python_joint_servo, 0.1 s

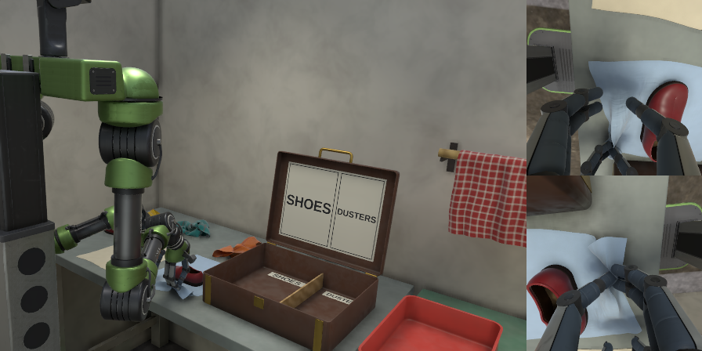R joints -34 -15 122 -22 -74 -146, 385 -64 820, 0 0 -100, -100 0 0, 0, tips 0 -7 145, 12 4 146, -12 4 146. L joints -34 -14 125 -21 -77 -147, 383 65 840, 0 -1 -100, 100 0 0, 32, tips 0 25 146, 12 -24 147, -12 -24 146. Torso joints 608. Base. Camera -603 -1075 1532, 80 56 -23, 58 -81 5
right.servo_j([-0.592, -0.253, 2.126, -0.384, -1.284, -2.550])
right.gripper.move(0.000)
right.move_thumb(0.000, -0.007, 0.145)
right.move_index(0.012, 0.004, 0.146)
right.move_middle(-0.012, 0.004, 0.146)
left.servo_j([-0.589, -0.249, 2.182, -0.374, -1.337, -2.574])
left.gripper.move(0.032)
left.move_thumb(0.000, 0.025, 0.146)
left.move_index(0.012, -0.024, 0.147)
left.move_middle(-0.012, -0.024, 0.146)
torso.move(0.608)
base.move(0.000, 0.000, 0.000)

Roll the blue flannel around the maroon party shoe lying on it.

right.servo_j([-0.599, -0.262, 2.120, -0.390, -1.273, -2.537])
right.move_thumb(0.000, 0.020, 0.128)
right.move_index(0.012, -0.016, 0.135)
right.move_middle(-0.012, -0.017, 0.134)
left.servo_j([-0.598, -0.258, 2.177, -0.380, -1.327, -2.560])
